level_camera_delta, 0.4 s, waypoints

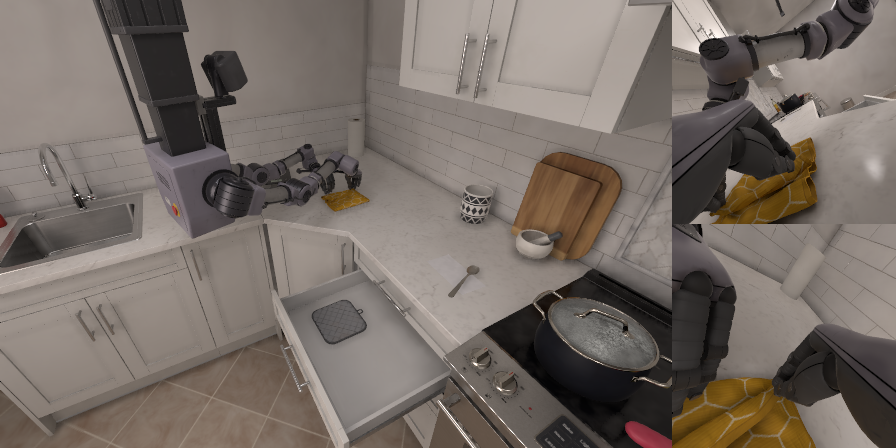R 54 721 1501, -2 98 18, 24 -17 96, 0, tips 13 42 125, 20 48 125, 5 52 127, -11 47 122, -28 48 109. L -69 712 1433, 27 80 -54, -49 60 63, 0, tips 14 -42 125, 21 -51 126, 5 -51 126, -11 -51 122, -29 -52 110. Base. Camera 1052, -1 53 85, 100 3 0

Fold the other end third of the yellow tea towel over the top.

R500504502500500500500t504523491i499489495m500492496r500500500l500500500 L500501501502500501500t501498500i500500500m500501500r500500500l500500500 B500500500
